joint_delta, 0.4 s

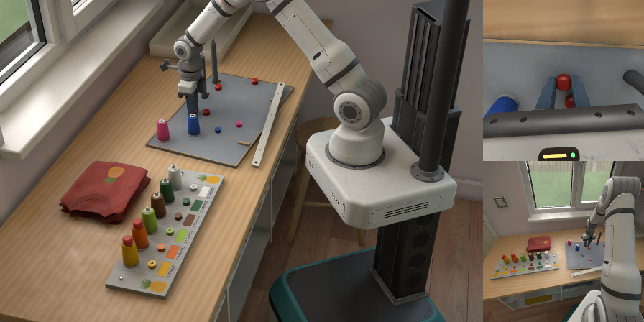R joints 51 40 100 0 40 -16, 408 -432 23, 0 0 -100, -57 -82 0, 23. Torso joints 457. Base. Camera 820 1350 1176, -24 -76 -60, -95 32 -2

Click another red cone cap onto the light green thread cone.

R484462498494537521495 B500500500
